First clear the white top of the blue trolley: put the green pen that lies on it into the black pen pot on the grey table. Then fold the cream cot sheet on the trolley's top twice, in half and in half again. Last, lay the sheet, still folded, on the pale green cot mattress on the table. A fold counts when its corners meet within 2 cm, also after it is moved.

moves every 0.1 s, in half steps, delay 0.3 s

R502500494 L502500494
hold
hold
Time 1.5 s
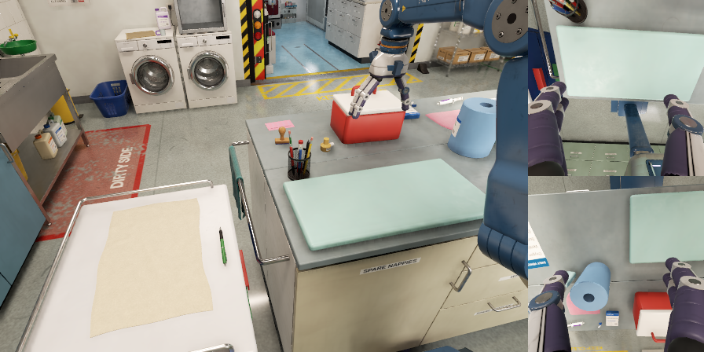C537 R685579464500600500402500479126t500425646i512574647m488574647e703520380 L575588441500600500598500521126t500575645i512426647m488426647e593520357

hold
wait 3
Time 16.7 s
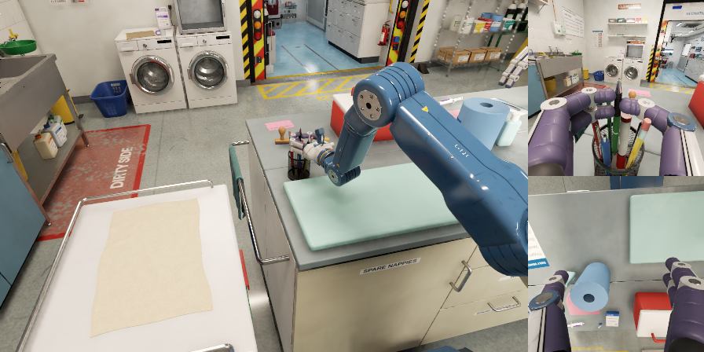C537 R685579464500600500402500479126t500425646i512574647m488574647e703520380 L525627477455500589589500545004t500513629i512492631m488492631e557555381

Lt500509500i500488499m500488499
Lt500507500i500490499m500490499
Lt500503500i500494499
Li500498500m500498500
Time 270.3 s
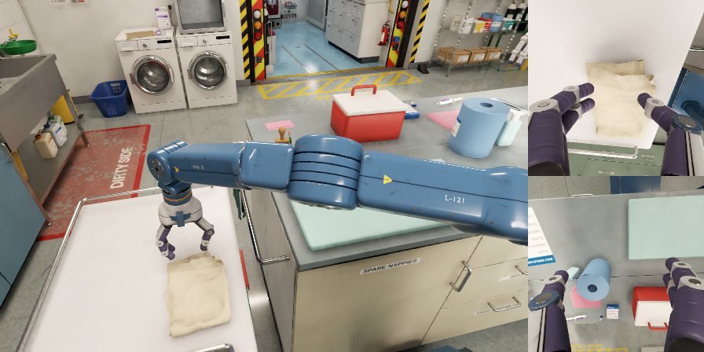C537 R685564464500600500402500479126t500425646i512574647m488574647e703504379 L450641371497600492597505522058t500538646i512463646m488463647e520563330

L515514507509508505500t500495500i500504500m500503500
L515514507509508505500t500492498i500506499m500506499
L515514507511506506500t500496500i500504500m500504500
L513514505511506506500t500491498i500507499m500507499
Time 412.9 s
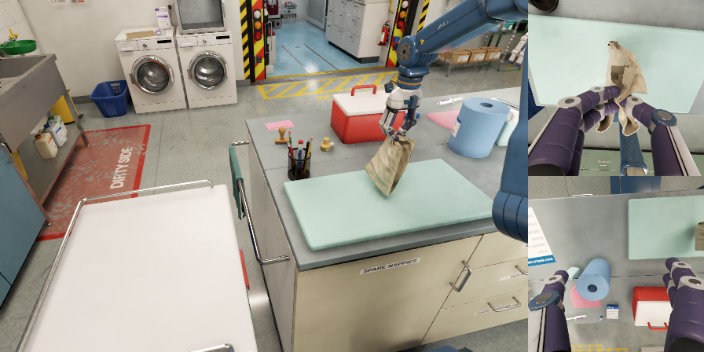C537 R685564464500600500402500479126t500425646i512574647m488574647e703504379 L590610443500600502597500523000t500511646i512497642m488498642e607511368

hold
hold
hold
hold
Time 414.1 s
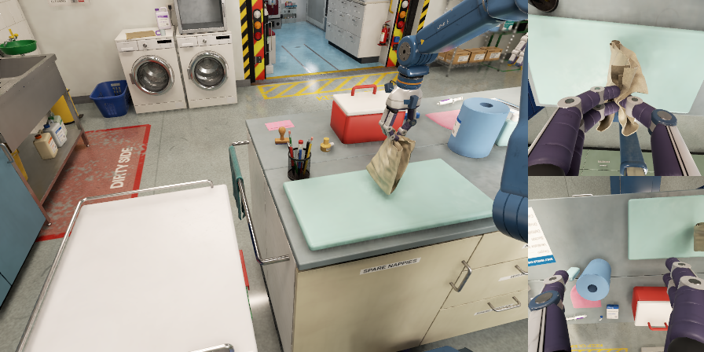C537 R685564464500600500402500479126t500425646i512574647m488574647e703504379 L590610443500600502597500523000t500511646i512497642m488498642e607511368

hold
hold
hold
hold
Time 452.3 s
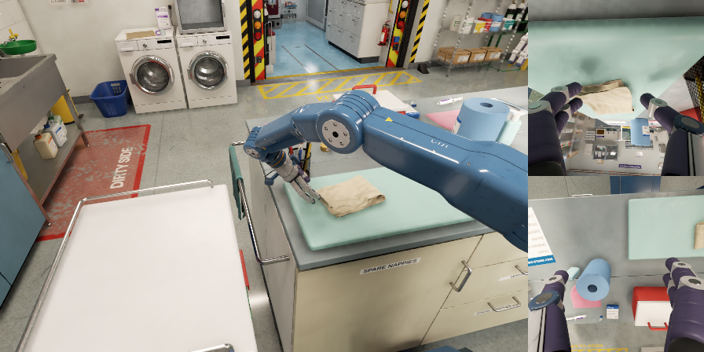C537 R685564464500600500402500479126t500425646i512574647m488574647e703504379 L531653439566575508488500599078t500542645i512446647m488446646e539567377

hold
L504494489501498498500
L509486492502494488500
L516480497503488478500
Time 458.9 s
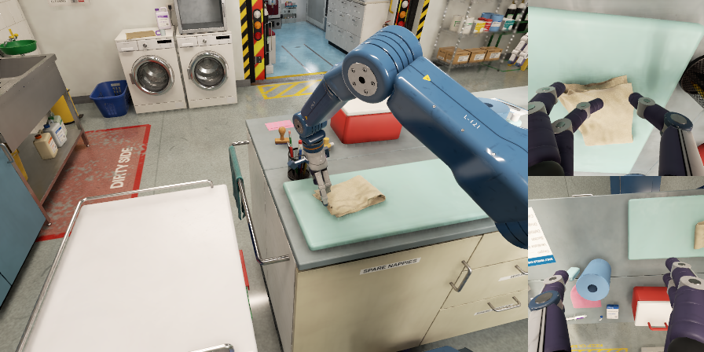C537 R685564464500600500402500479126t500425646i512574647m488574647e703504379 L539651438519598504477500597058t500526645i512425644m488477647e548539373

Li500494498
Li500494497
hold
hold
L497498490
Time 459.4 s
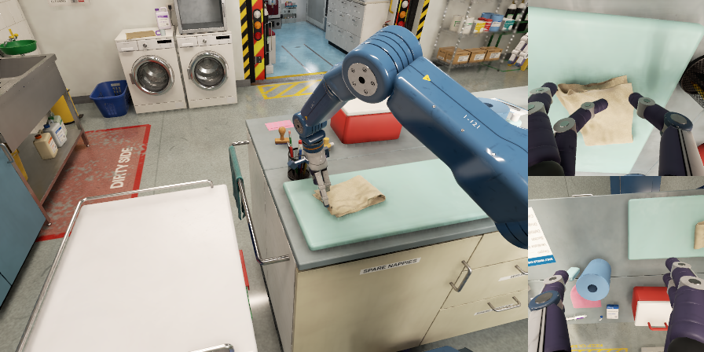C537 R685564464500600500402500479126t500425646i512574647m488574647e703504379 L539651438519598504477500597060t500526645i512416641m488482647e548539373

hold
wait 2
L497506490
L498516489
L498522489
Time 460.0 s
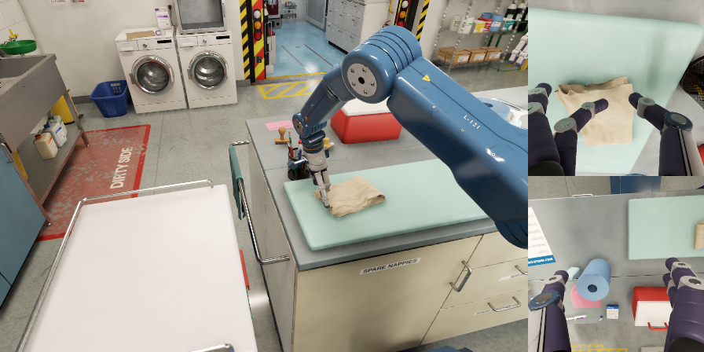C537 R685564464500600500402500479126t500425646i512574647m488574647e703504379 L538651438519598504477500597062t500526645i512412639m488482647e548539372

L497522490498500499500
L499518491
L499512491
L498508493
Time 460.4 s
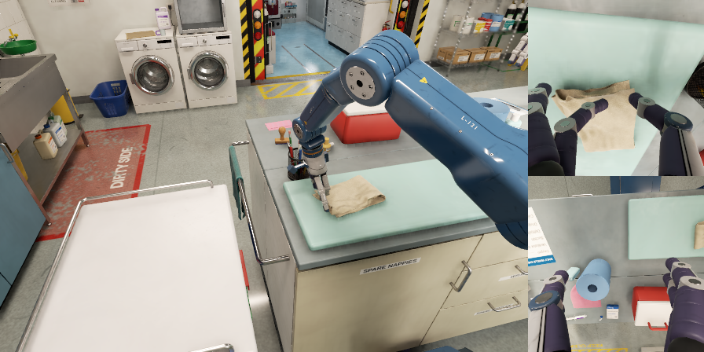C537 R685564464500600500402500479126t500425646i512574647m488574647e703504379 L538655437519598504477501597062t500526645i512412639m488482647e548541373

L498508493
hold
hold
hold
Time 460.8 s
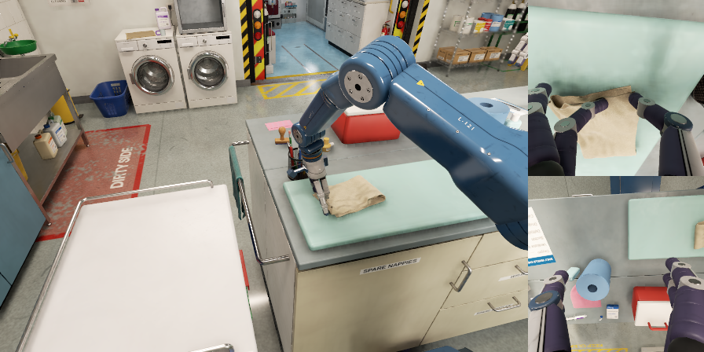C537 R685564464500600500402500479126t500425646i512574647m488574647e703504379 L538658437520598503477501597062t500526645i512412639m488482647e548543375

Lt500490500
Lt500487500
hold
hold
hold
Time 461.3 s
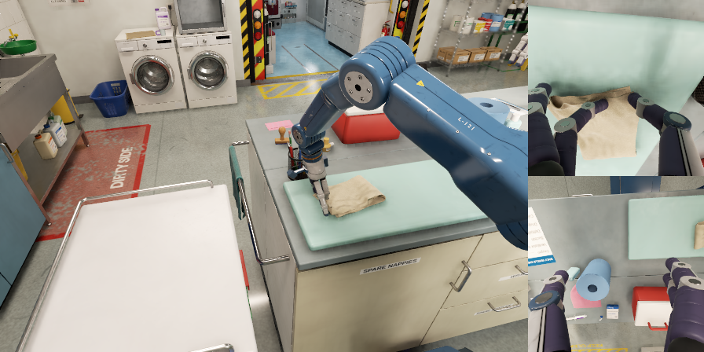C537 R685564464500600500402500479126t500425646i512574647m488574647e703504379 L539658437520598504477501597055t500519645i512412639m488482646e548543375

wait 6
Lt500513500
Lt500511499
Lt500510497
Lt500511497
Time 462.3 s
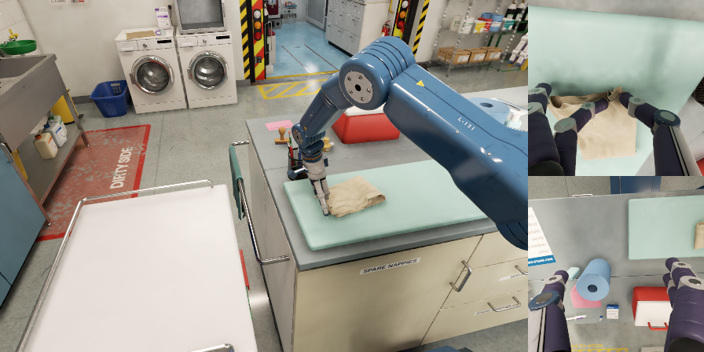C537 R685564464500600500402500479126t500425646i512574647m488574647e703504379 L539658437520598504477501597049t500513645i512412639m488482646e548543375

Lt500505500
Lt500502502
Lt500498502
hold
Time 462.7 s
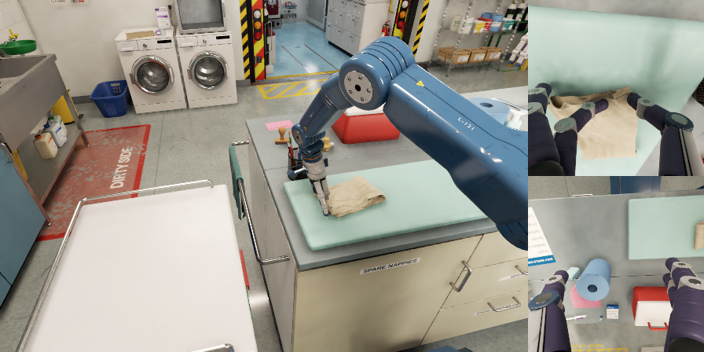C537 R685564464500600500402500479126t500425646i512574647m488574647e703504379 L539658437520598503477501597061t500525643i512412639m488483646e548543375

Lt500498501
hold
hold
Lt500498500
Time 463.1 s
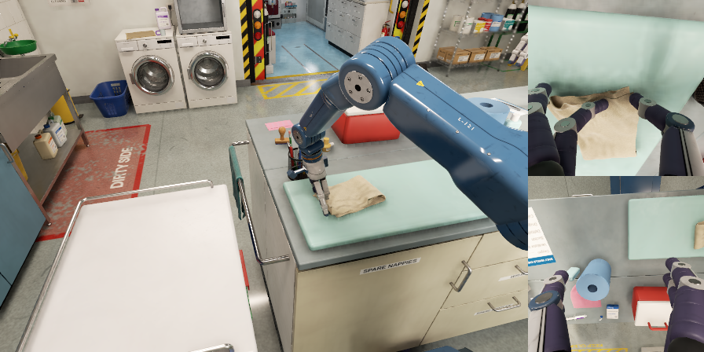C537 R685564464500600500402500479126t500425646i512574647m488574647e703504379 L539658437520598503477501597062t500526645i512412639m488483646e548544375

hold
L497492490t500498500
L497484490
L496474492
L496468494t500501500
L496464494t500502500
L496464494
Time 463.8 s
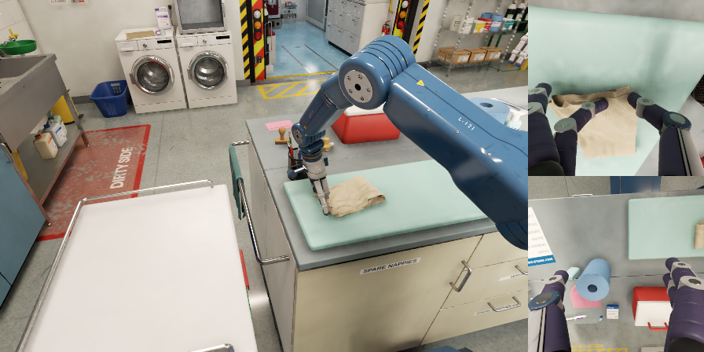C537 R685564464500600500402500479126t500425646i512574647m488574647e703504379 L538657437520598504477501597060t500524645i512412639m488482647e547543375

L496476494
hold
hold
hold
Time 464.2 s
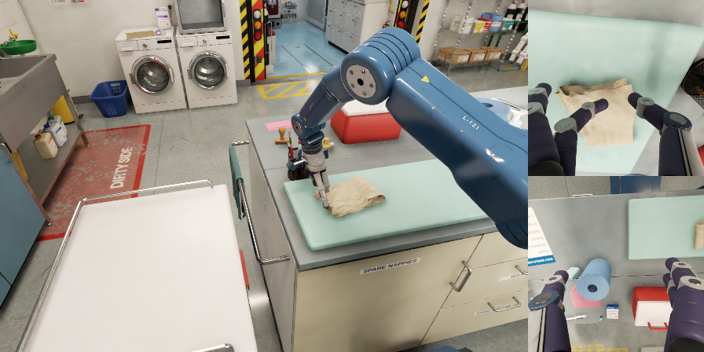C537 R685564464500600500402500479126t500425646i512574647m488574647e703504379 L538650438520598504477501597061t500525645i512411639m488482647e547539372

L495500484502490494500
L494504473504484489500
L492504468506480487500
L492504468504482489500
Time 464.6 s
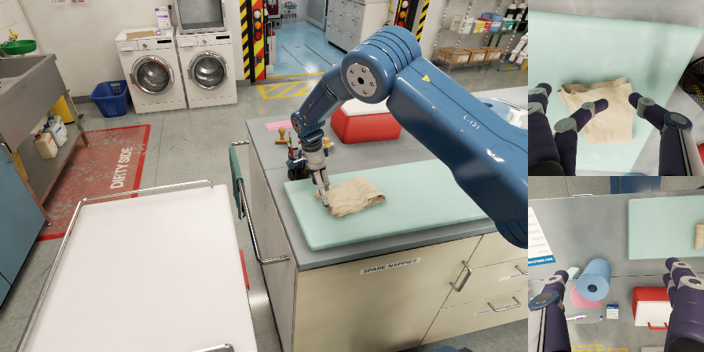C537 R685564464500600500402500479126t500425646i512574647m488574647e703504379 L538650438520598504477501597062t500526645i512411639m488482647e547539372

L493502477503488492500
hold
hold
hold
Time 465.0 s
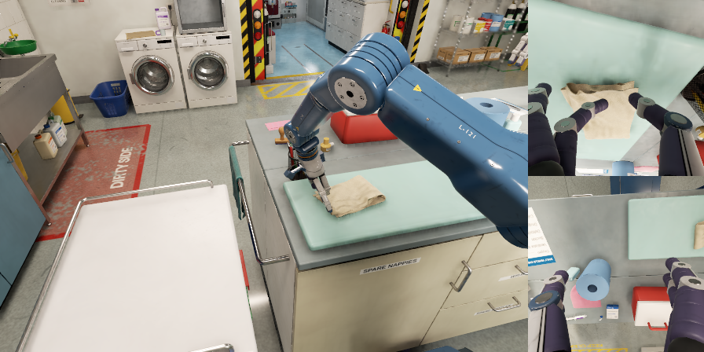C537 R685564464500600500402500479126t500425646i512574647m488574647e703504379 L537651433528595511465500594062t500526645i512411639m488482647e541540365

Lt500511500i500494496m500490500
Lt500518500i500492495m500485502
Lm500482503
Lm500482502
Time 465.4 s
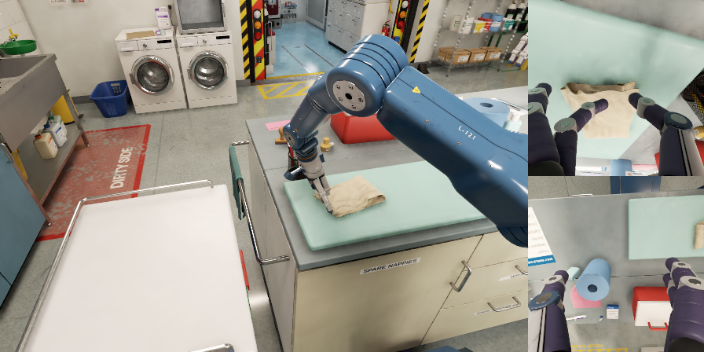C537 R685564464500600500402500479126t500425646i512574647m488574647e703504379 L537651433529595511464500593062t500526645i512411639m488482647e540541364

Lm500481501
Lm500482500
Lm500483498
Lm500485497
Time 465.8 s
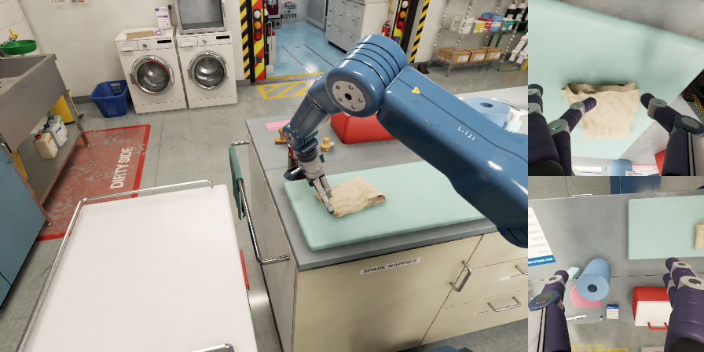C537 R685564464500600500402500479126t500425646i512574647m488574647e703504379 L537651433529595511464500593094t500543645i512404634m488460649e540541364

Lt500499500
Lt500498500
Lt500497499
hold
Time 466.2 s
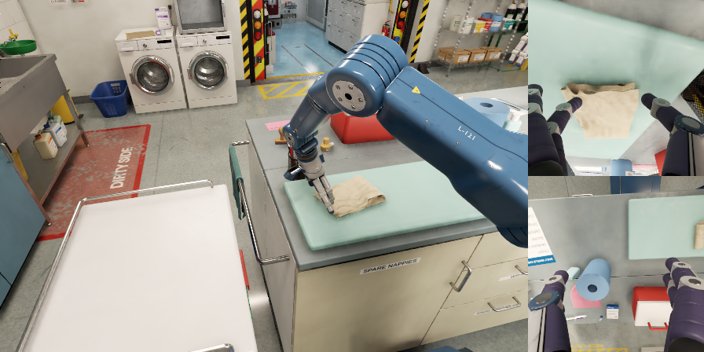C537 R685564464500600500402500479126t500425646i512574647m488574647e703504379 L537651433529595511464500593103t500544645i512404634m488443648e540541364

Lt500498499
L497502490t500498499
L496510492
L498512489
L499508485
L500506481
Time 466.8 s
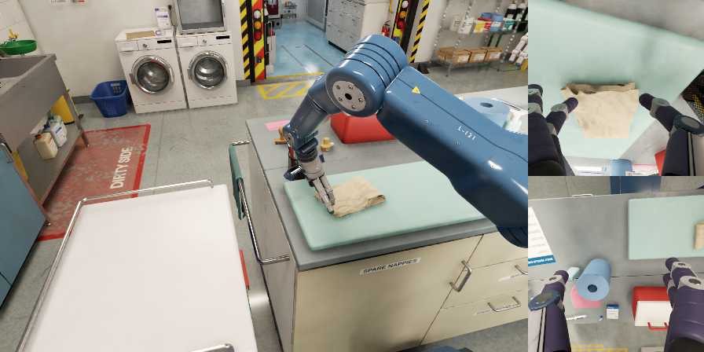C537 R685564464500600500402500479126t500425646i512574647m488574647e703504379 L537652433529595511464500593101t500539644i512404634m488439647e540542364

L501508477
L501508477
L501506479
L500506481
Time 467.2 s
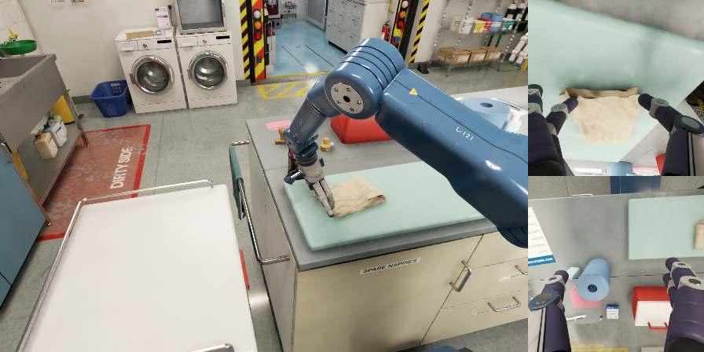C537 R685564464500600500402500479126t500425646i512574647m488574647e703504379 L537655432529595511464500593100t500539644i512404634m488439647e539542364

L499506483
L499506485
L498506487
hold
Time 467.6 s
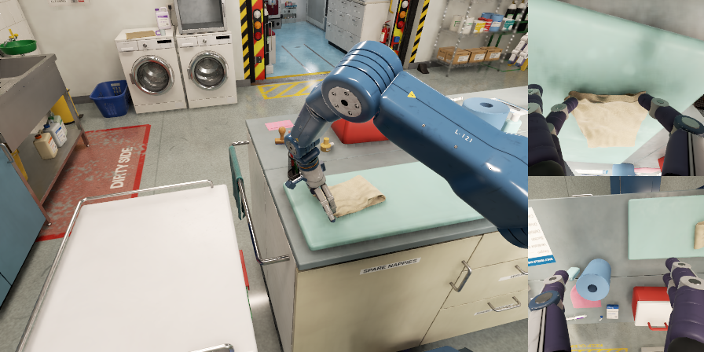C537 R685564464500600500402500479126t500425646i512574647m488574647e703504379 L538657430529595511464500593100t500539644i512404634m488439647e538543363

hold
Lt500499500
Lt500500501
hold
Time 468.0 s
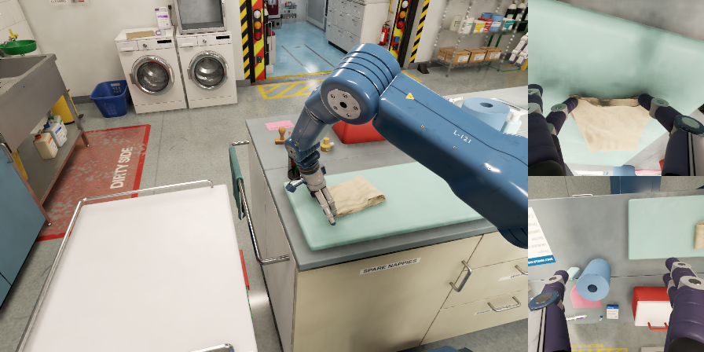C537 R685564464500600500402500479126t500425646i512574647m488574647e703504379 L538659429529595511464500593100t500539644i512404634m488439647e538544363

Lt500501500
Lt500499499
Lt500498498
Lt500498498
hold
hold
hold
Lm500495501
Lm500495500
Lm500495500
Lm500496500
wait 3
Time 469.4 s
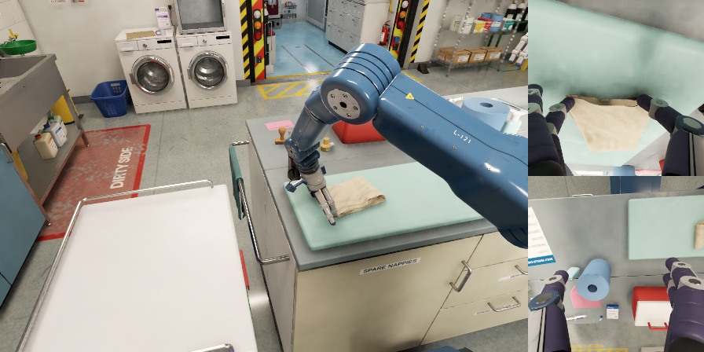C537 R685564464500600500402500479126t500425646i512574647m488574647e703504379 L538659429529595511464500593101t500537642i512404634m488433647e538544363

hold
hold
Lm500495499
hold
Lm500495499
Lm500496499
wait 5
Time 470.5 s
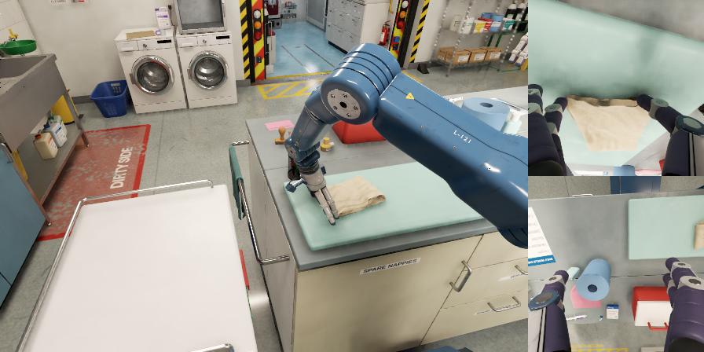C537 R685564464500600500402500479126t500425646i512574647m488574647e703504379 L538659429529595511464500593106t500537642i512404634m488424645e538544363

L497490490
L499480491
L500472494
L501466496
L503462499
L503466497
L502478494
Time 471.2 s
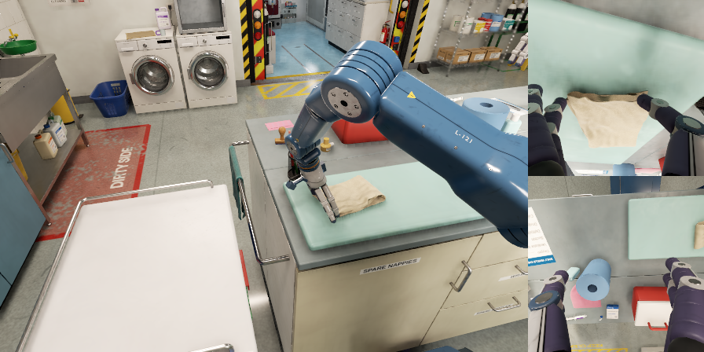C537 R685564464500600500402500479126t500425646i512574647m488574647e703504379 L538656429529595511464500593106t500537642i512404634m488424645e538542362

hold
L497496490
hold
L497496490499500497500
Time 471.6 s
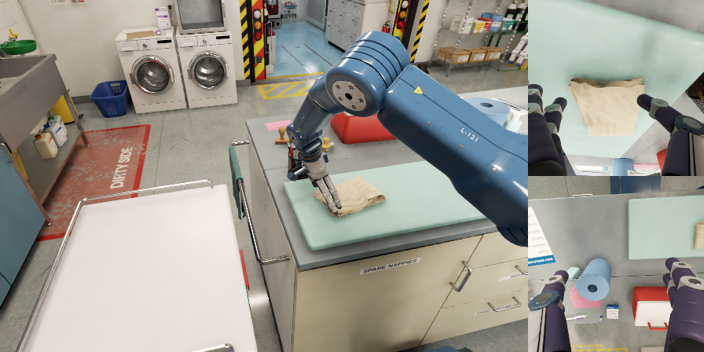C537 R685564464500600500402500479126t500425646i512574647m488574647e703504379 L539650431528595511464500593106t500537642i512404634m488424645e539539361

L496496494504498489500
L494496500510496476500
L489496501513494468500
L489496502513494467500
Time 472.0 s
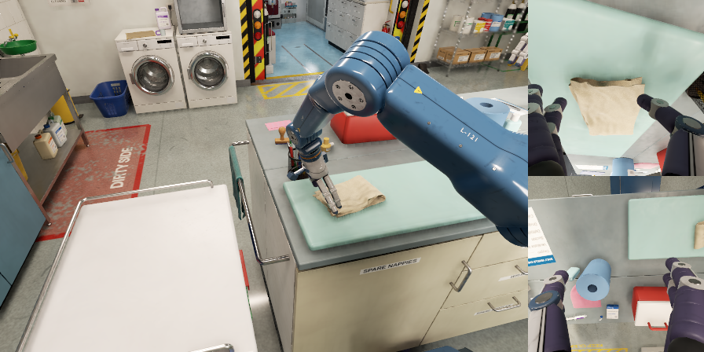C537 R685564464500600500402500479126t500425646i512574647m488574647e703504379 L539650431529595511464500593106t500537642i512404634m488424645e539539361

L490496503513494467500
L492496504514494465500
L492496504514494465500
L493500502513494467500
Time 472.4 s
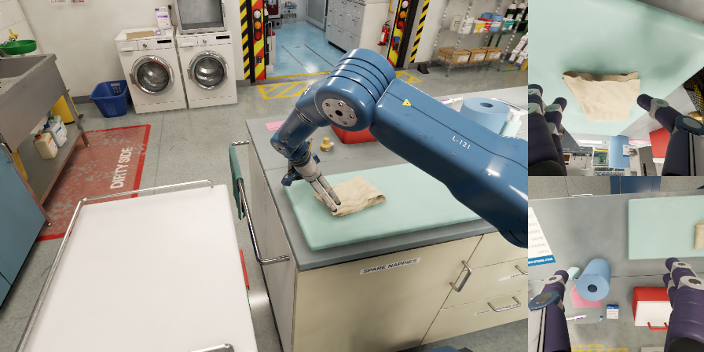C537 R685564464500600500402500479126t500425646i512574647m488574647e703504379 L538649433548585520461500592106t500537642i512404634m488424645e534546359

L495502503515492467500
L497504503515492467500
L497506503515492467500
L497506503517492468500
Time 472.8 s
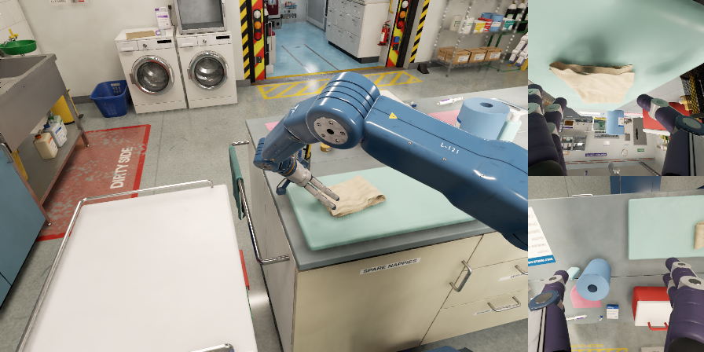C537 R685564464500600500402500479126t500425646i512574647m488574647e703504379 L537649436567568531458500591106t500537642i512404634m488424645e532555362

L499504504517492470500
L499502502513492473500
L501500498508494484500
hold
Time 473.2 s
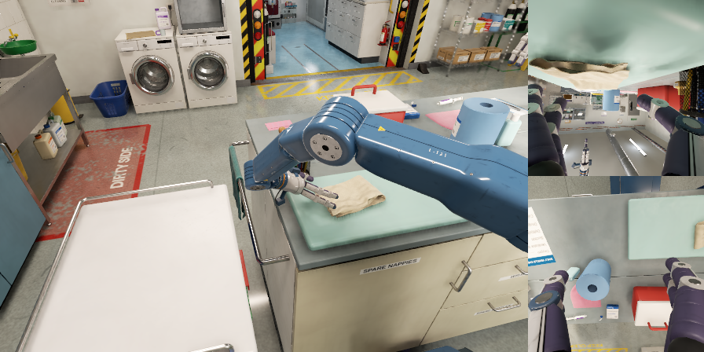C537 R685564464500600500402500479126t500425646i512574647m488574647e703504379 L537650439579545541454500589106t500537642i512404634m488424645e532567367

hold
L498472487496502505500t500510503i500522512m500505501
L494448479494504511500t500528505m500502501
L493436472493506515500t500537503
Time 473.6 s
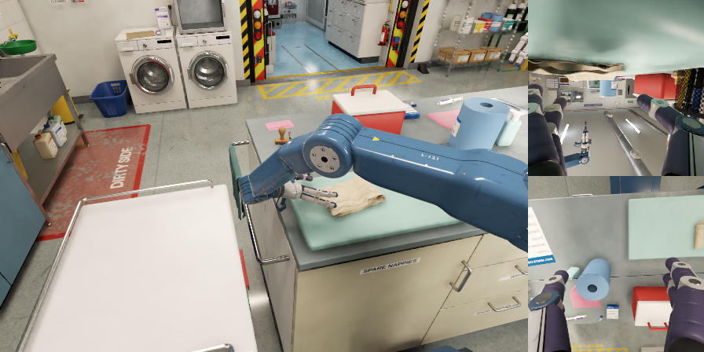C537 R685564464500600500402500479126t500425646i512574647m488574647e703504379 L537651440583532546451500587106t500537642i512404634m488424645e533575370

L493436466493510515500
L489436463492514516500
L486438461491516520500
L484438459490516522500
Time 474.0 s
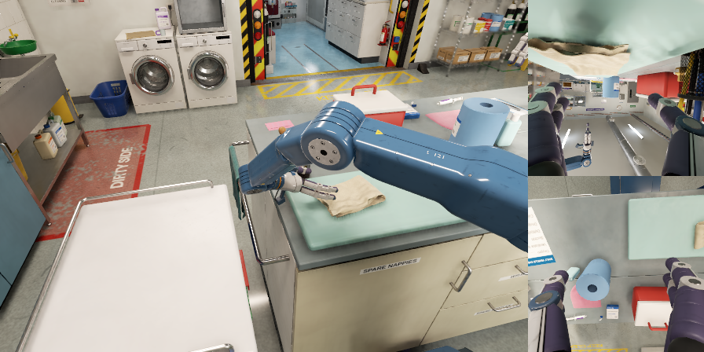C537 R685564464500600500402500479126t500425646i512574647m488574647e703504379 L536643438582538542454500589119t500560647i512423645m488426646e530566364

L485440457491516520500
L486442455491516520500
L486442453493518521500
L488444456493516521500
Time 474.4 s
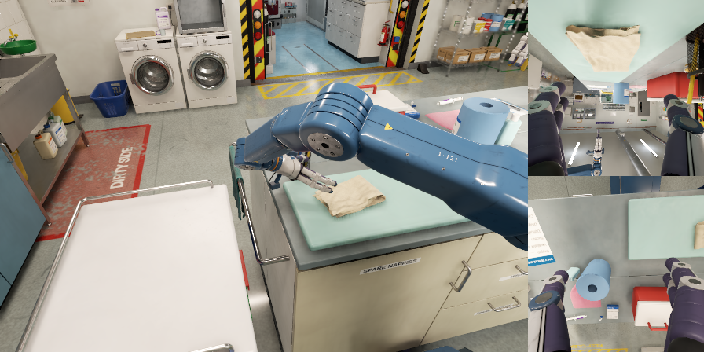C537 R685564464500600500402500479126t500425646i512574647m488574647e703504379 L534631431580551531464499593126t500575645i512425646m488426646e528555354

L489452463492514516500
L494472473495508509500
hold
hold
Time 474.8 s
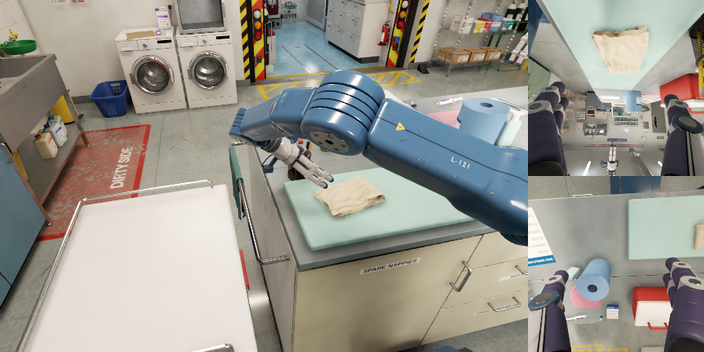C537 R685564464500600500402500479126t500425646i512574647m488574647e703504379 L531620423574565519476499597126t500575645i512425646m488426646e528547345

L499496489
hold
hold
hold
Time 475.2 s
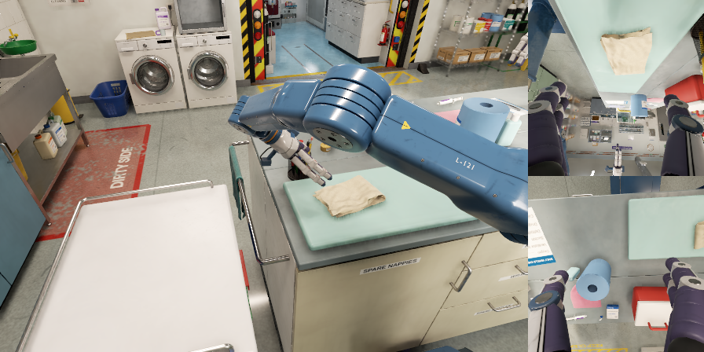C537 R685564464500600500402500479126t500425646i512574647m488574647e703504379 L530617421572568514480500598126t500575645i512425646m488426646e528546344

hold
hold
hold
hold
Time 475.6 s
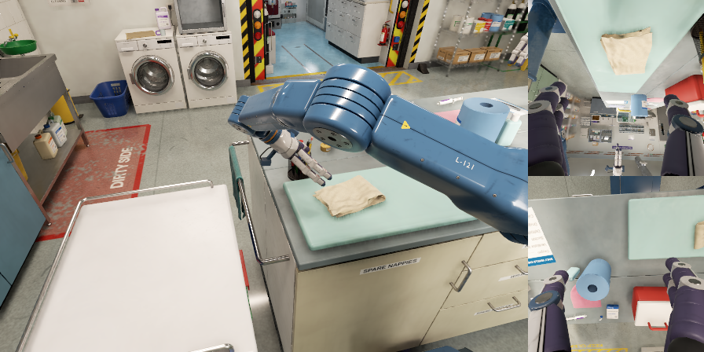C537 R685564464500600500402500479126t500425646i512574647m488574647e703504379 L530617421572568514480500598126t500575645i512425646m488426646e528546344

hold
hold
hold
hold
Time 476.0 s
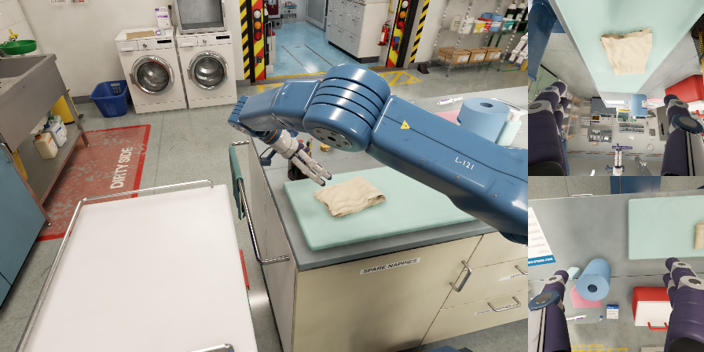C537 R685564464500600500402500479126t500425646i512574647m488574647e703504379 L530617421572568514480500598126t500575645i512425646m488426646e528546344

done
